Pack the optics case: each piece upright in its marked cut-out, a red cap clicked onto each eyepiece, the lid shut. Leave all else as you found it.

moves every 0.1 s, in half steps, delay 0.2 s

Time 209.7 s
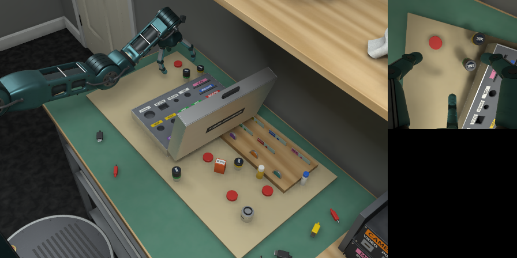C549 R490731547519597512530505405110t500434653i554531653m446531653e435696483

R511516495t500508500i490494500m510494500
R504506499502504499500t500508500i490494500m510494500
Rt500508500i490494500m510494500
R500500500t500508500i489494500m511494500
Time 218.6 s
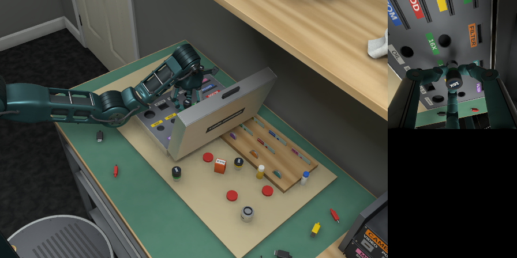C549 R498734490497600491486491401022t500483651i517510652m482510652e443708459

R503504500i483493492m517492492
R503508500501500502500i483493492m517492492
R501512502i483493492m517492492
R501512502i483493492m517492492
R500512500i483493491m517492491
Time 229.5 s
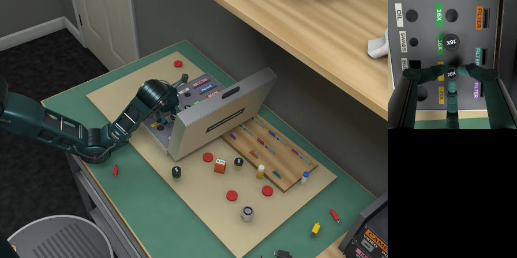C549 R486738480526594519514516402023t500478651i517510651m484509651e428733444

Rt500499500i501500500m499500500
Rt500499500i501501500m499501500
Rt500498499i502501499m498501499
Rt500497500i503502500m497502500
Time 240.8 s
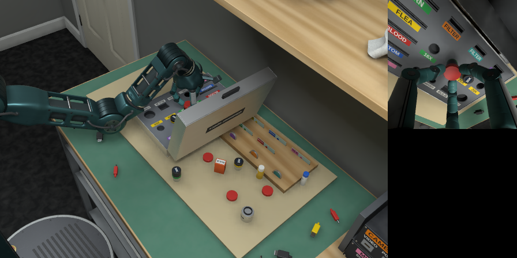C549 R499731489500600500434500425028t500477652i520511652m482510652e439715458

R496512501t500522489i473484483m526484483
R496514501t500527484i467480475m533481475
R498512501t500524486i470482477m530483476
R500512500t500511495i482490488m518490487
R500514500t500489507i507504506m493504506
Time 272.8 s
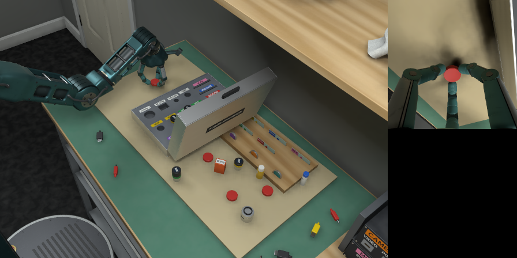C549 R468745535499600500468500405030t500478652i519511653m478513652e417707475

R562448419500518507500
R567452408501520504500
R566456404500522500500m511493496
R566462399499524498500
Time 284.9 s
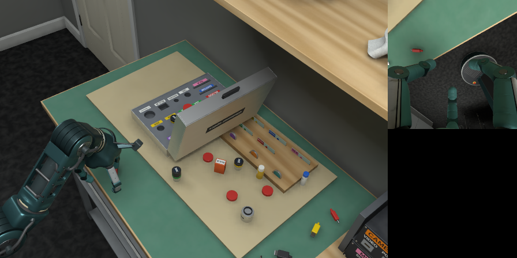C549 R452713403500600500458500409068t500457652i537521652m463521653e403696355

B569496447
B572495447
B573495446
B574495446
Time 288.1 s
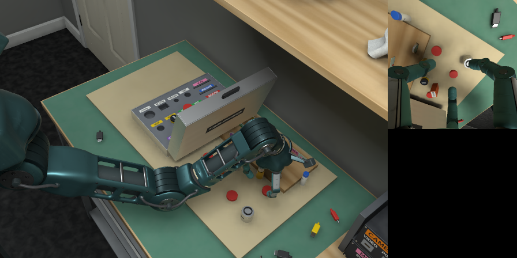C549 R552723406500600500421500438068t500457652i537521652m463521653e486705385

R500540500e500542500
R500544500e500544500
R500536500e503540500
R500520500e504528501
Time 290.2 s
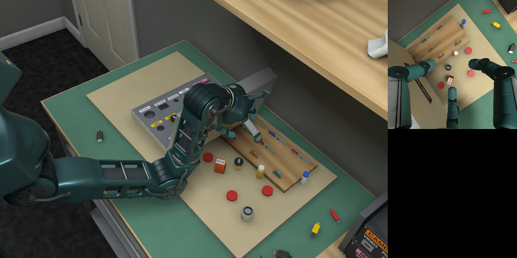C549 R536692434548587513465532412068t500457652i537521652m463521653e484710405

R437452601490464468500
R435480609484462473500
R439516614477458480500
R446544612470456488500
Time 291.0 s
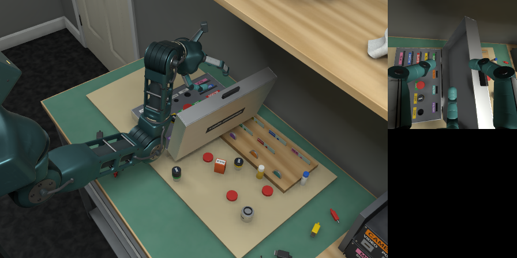C549 R514688477562574527528511405068t500457652i537521652m463521653e467709429

R482602586463450506500
R487606579465448510500
R492606571468446510500
R496602561472448512500
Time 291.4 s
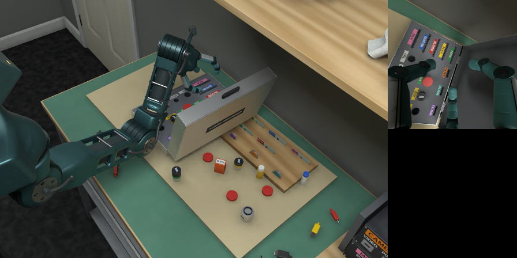C549 R509708495550583524559488420068t500457652i537521652m463521653e464707433

R499588547479454510500
R502572533486460509500
R503556517492472506500
R501542507496484504500
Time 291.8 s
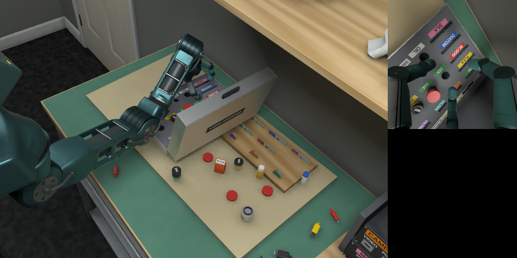C549 R507728507536591522583480448068t500457652i537521652m463521653e465698437

R501524501499492501500
hold
hold
R500500500
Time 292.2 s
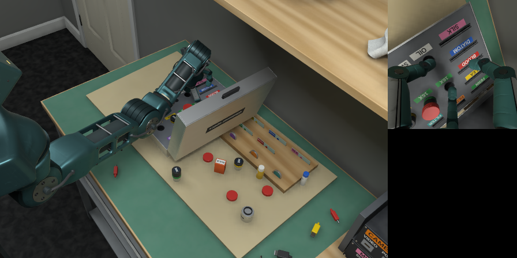C549 R508736509531592523589480459068t500457652i537521652m463521653e466695437

hold
R503506503497500506500
R503512503494500509500
R501516501
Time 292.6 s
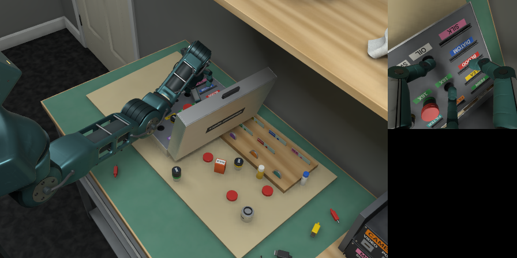C549 R508737509530593523589481459068t500457652i537521652m463521653e466693437

R500518500
R500518500
R500516500
R500516500
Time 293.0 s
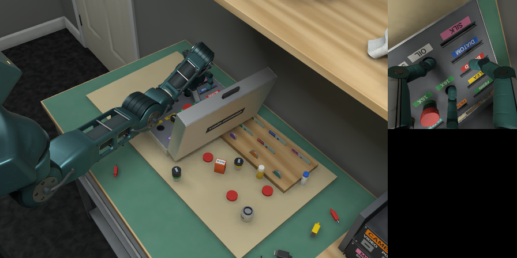C549 R508740509528594521590483459068t500457652i537521652m463521653e467690438

R500512500
hold
hold
hold
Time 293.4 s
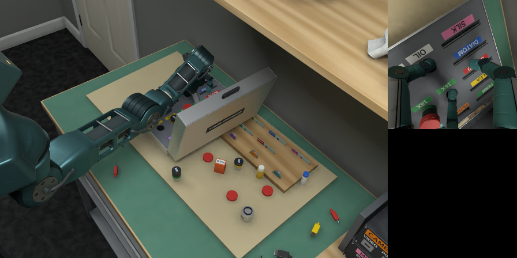C549 R508742509528594521590482459068t500457652i537521652m463521653e467691438

R499500501
R494500503499498501500
R487500507499496501500
R479500510500494500500
R469500514500490500500
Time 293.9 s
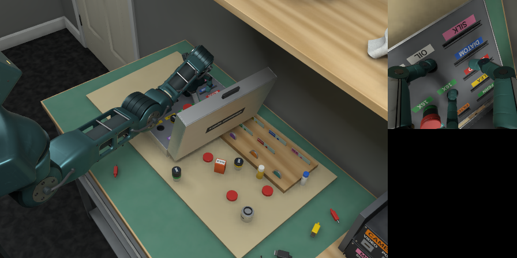C549 R507742510527594521590483460069t500457652i537521652m463522653e467689438

R459502519501488501500
R448502525501486501500
R437502530500486503500t500494501m505497499
R427502535501484504500t500490502m507496499
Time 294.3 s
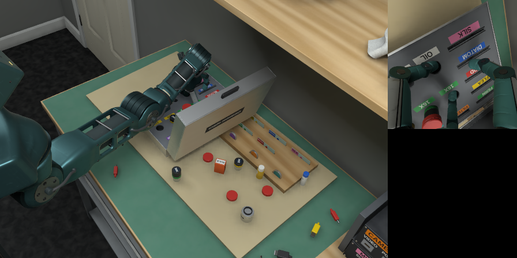C549 R504742511527593523593481467068t500464651i537521652m457525653e465691439

R417502539500484506500t500486502m511494498
R411502542503484506500t500482503m514492498
R412500545503486506500t500478503m517490498
R421500541503488506500t500475504m519489498
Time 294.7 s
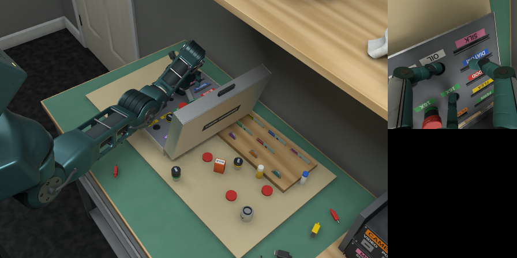C549 R496742515525594525596480479068t500471650i537521652m452527653e461689442

R430502538503488506500t500472504m521488497
R440502533503490506500t500470503m522487496
R441502532503490506500t500468503m524486496
R444500529t500465503m526485495
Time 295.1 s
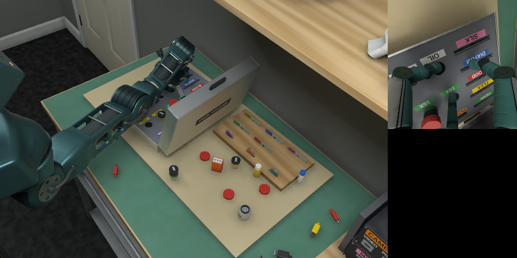C549 R489742518522594527597481486068t500469650i537521652m453527653e458687445

R449502526503492503500t500463502m527484494
R455502523t500462501m528484493
Rt500468500m523487494
R482506507m522487494
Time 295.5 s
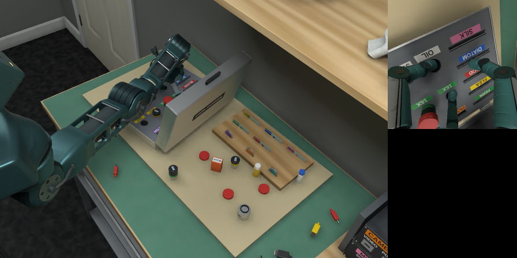C549 R483741521521594528598482489069t500458652i537521652m462522652e456687446

Rt500482501i499499500m514492496
R480506509500494500500t500499500i493496499m510494498
Rt500507499i488493497m512493497
Rt500508499i489493497m513492497
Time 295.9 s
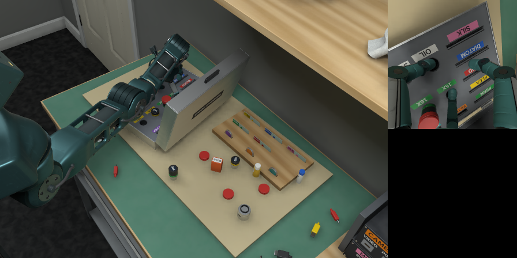C549 R483741521520594528598483488067t500457652i535520652m463522652e456687446

R485504507t500503500i498499500m510494499
R490502504t500495501i510506502m502499500
R499500501501502501500
R501502501m503498500
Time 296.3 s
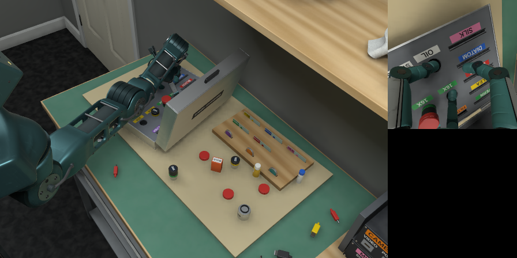C549 R483741522520594528598482490061t500462652i529517651m461523653e456686446

R501502499t500497501m504497500
Rt500497501
Rt500497500m505497499
R500500500t500500501m503498499 B500500500
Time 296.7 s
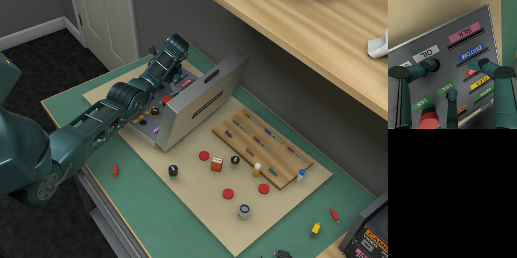C549 R483741521520594529598483489069t500458653i536521652m461523653e457688445

R507484499500504503500t500507500i495497500m501500499
R520462497504508507500t500512500i490494501
R535432493507516513500t500513499
R547414487510522518500t500513499i490494500
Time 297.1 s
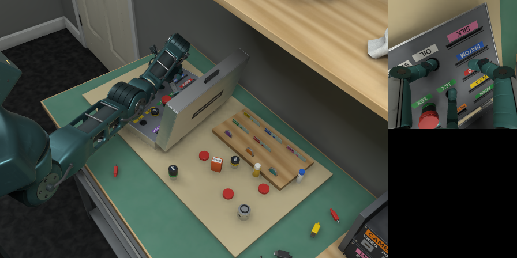C549 R484738521518594529598485486061t500464653i532519652m462522652e458686445

R556398483513526521500t500512500i489494500
R561392478516528524500t500511501i489494500
R562388474517532525500i489494500
R563390470519534527500t500505500i495497500m499500501
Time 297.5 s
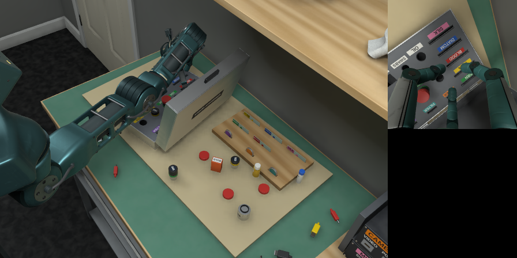C549 R495719518510593534595501468041t500480653i520511653m462522652e467677441

R566394464521534527500t500503499i497498499m502499501
R568394460523536528500t500512495i487493493m516491497
R569400453523538528500t500501500i498499500m503499500
R572406447523540528500m503498500
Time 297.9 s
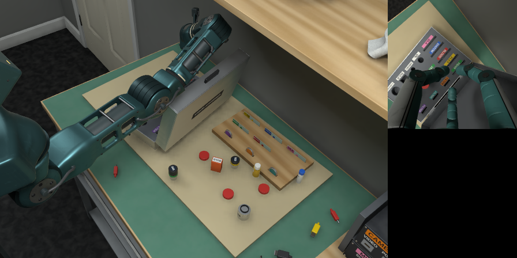C549 R508696512503589546582525448026t500488651i511507651m466520652e477672432

R579422437520540525500m504498501
R587442429516538524500m510494501
R591476422506536520500m510494500
R591512419496534516500m511494500
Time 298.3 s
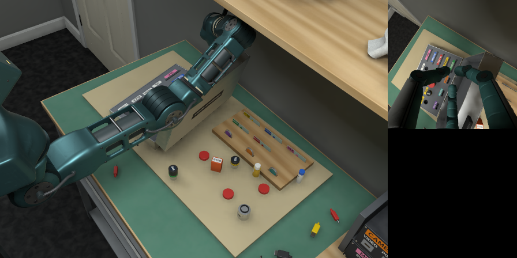C549 R524679499501582557558546433023t500486653i512507653m473516653e486672421

R581550426487530510500m511494500
R570578437480526509500t500507497i491495495m508495496
R552602453476522507500t500499500i501500500m499501500
R534616469473520504500i502501501m502499501
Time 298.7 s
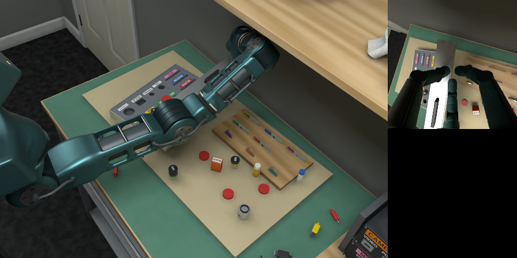C549 R541687484505586551538546419011t500488652i510506652m485508652e491673412

R518626481473516502500t500496501m502499502
R508628491475514500500
R503622494477512500500
R500610494480512500500
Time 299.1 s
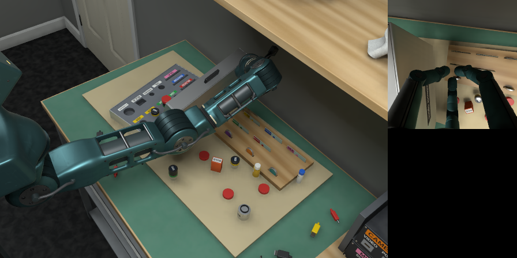C549 R546713478508594534526531409012t500485652i512507653m487508653e490682412

R499590496483510500500
R497570497487508499500
R499540499493504499500
R500518500
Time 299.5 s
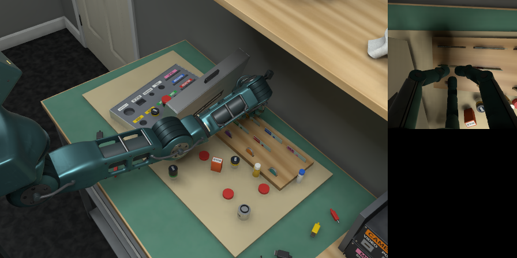C549 R546732477510597521520519404012t500485652i512507653m488507653e488690415

hold
hold
hold
hold
R500502500
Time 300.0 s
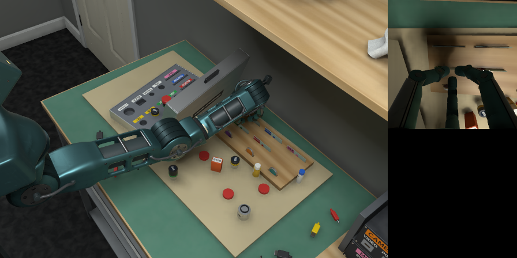C549 R546734477510597520519518404012t500485652i512507653m488507653e487691415

R500510500e500512500
R499524499e500526500
R500528500e500530500
R500520500e501522499
hold
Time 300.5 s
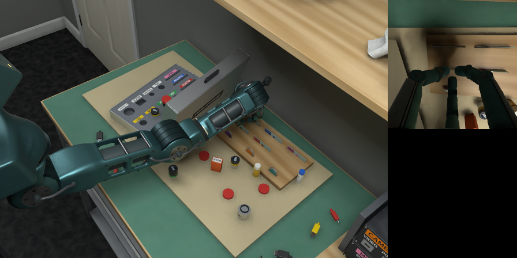C549 R546737477510597520519518404012t500485652i512507653m488507653e487695415

hold
hold
hold
hold
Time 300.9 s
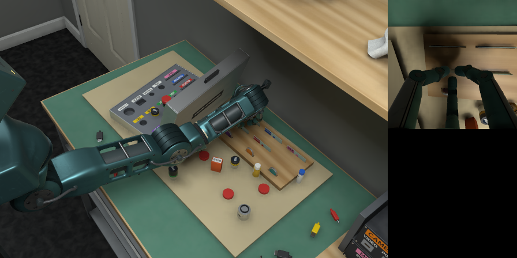C549 R546739477510597520519518404012t500485652i512507653m488507653e487696415

R500506500499500499500
R499510501
R497514503
R499518501
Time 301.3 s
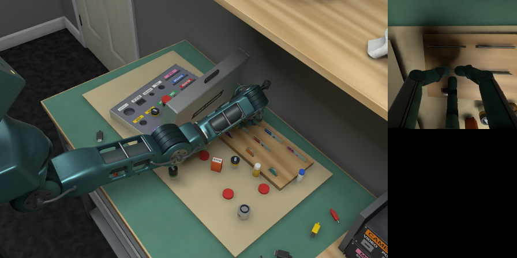C549 R546740477511597520519517403012t500485652i512507653m488507653e487697415

R500520500
R500518500
R500516500
R500516500
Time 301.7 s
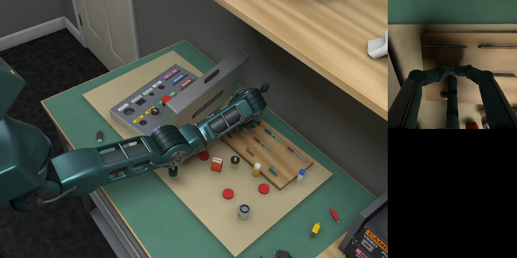C549 R546744477511597520519517403012t500485652i512507653m488507653e487698415

hold
hold
hold
Rt500502500i497498500m501499501
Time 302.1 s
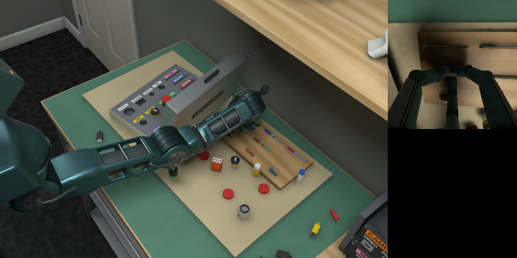C549 R545745477511597520519518403011t500485652i512507653m489506652e486698415

Rt500504501i495497500m503498501
Rt500504501m503498501
Rt500505500i495497499m499500500
Rt500507499i499500499
Rt500503498i497498498m502499499
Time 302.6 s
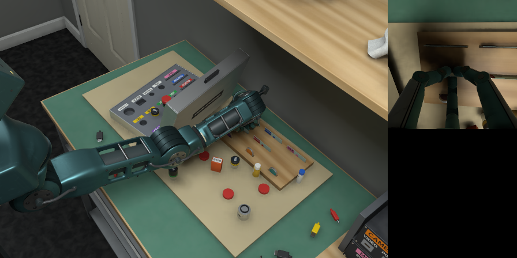C549 R545745477511597520519517403004t500489653i509505653m491505653e486698415

Rt500504497i493496496m507496497
Rt500507496i489494494m511494495
R501500501t500508496i488493493m512493494
R501484501t500508496
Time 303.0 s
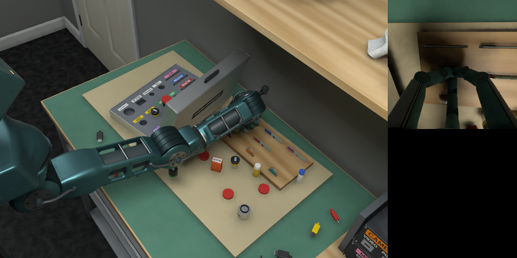C549 R545746477511597520519517403001t500492652i507504652m491505652e486698415

R501464501499498499500
R506456503499488490500
R511458503498474482500
R514456503497460472500
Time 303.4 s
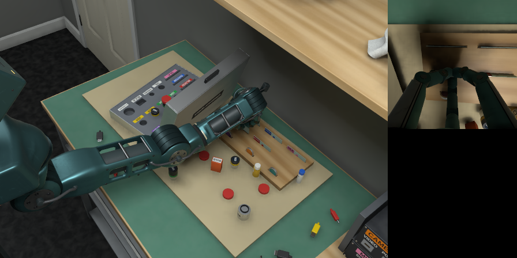C549 R546740477513597519522516404000t500492652i506504652m492505652e487696415

R518446507497452463500
R518440510495448459500
R518434513495448456500
R519430515494448455500
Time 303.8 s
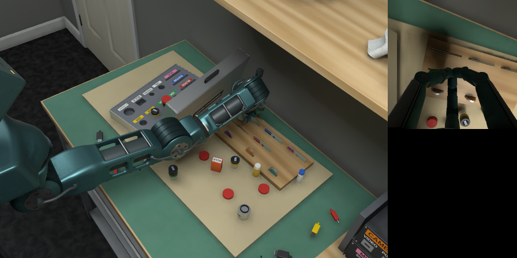C549 R550730479529593524554505416000t500492652i506504652m492505652e488690416

R519432515491446455500
R516432518490446453500
R511434520490448453500
R509434523488448452500
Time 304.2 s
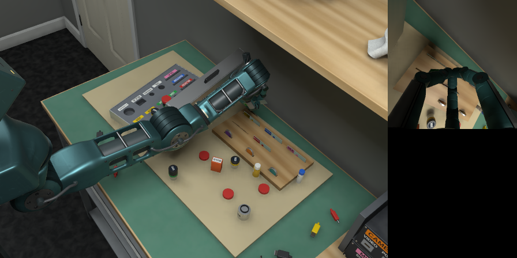C549 R554715482547582533579479442000t500492652i506504652m492505652e488681418

R506434525487448453500
R502438527485450452500
R499440527484450453500
R495444531483452452500
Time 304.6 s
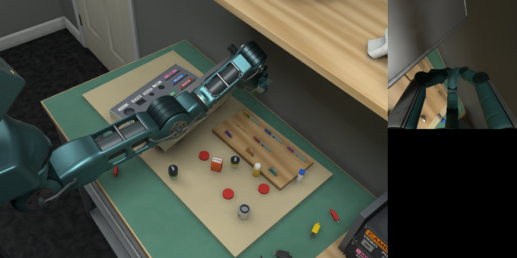C549 R556701488558567546581447475000t500492652i506504652m492505652e486675421

R493444533481452451500
R490452535478452451500
R488452538477454452500
R481458543474454452500
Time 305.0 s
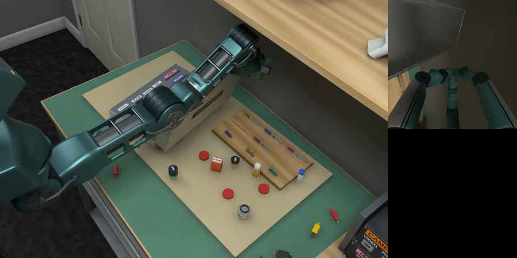C549 R555690495560554559561421510000t500492652i506504652m492505652e483671425

R473464544474456452500
R468472550471456452500
R462480553469458452500
R454486556467458454500
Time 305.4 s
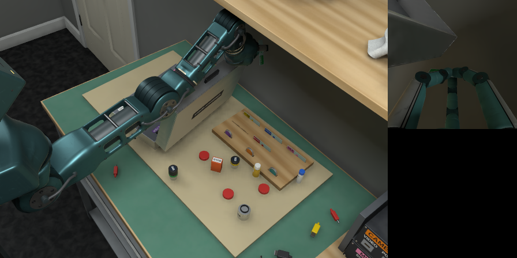C549 R550682504557546568524411540000t500492652i506504652m492505652e478669430

R448494556464458456500
R442500553462456459500
R440506547459456462500
R438518540457456466500
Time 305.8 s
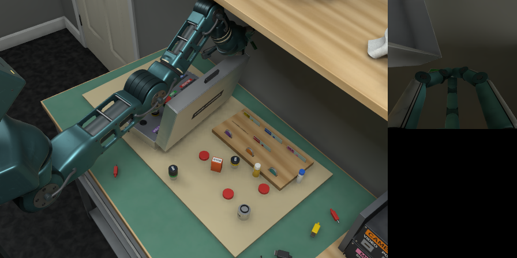C549 R539681515549547573482424562000t500492652i506504652m492505652e470669438

R439532536457456469500
R444548529456454471500
R449560520455452472500
R456570510453452476500
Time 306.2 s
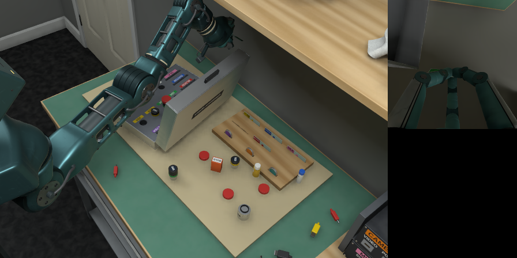C549 R527687522538560571446453569000t500492652i506504652m492505652e463672444

R460574503453452476500
R466576497453452476500
R469578492455452478500
R473574487453452479500
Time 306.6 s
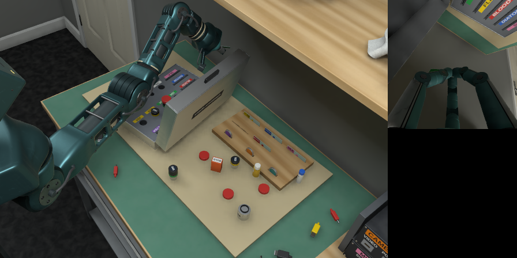C549 R518702523527576559418486556000t500492652i506504652m492505652e458682446

R479570485452452481500
R483562480452452481500
R486560477452450481500
R487556476453450482500
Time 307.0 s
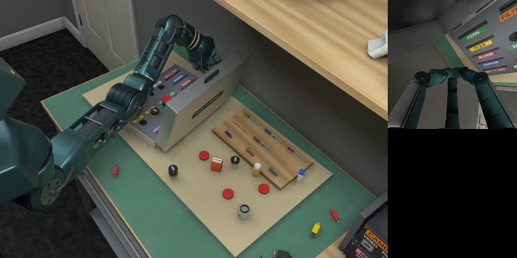C549 R513717520522589539404513525000t500492652i506504652m492505652e455691447

R490552476453452482500
R491544480455456483500
R493536484460460486500
R494532489470470490500
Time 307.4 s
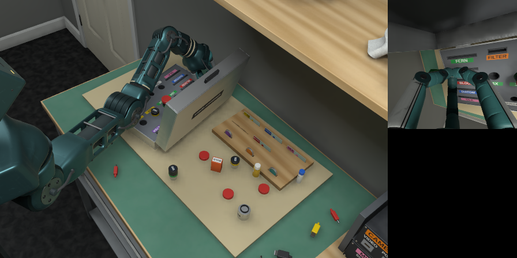C549 R511728514525596516405527485000t500492652i506504652m492505652e452698446

R497532492483482494500
R499520496491492497500
hold
hold
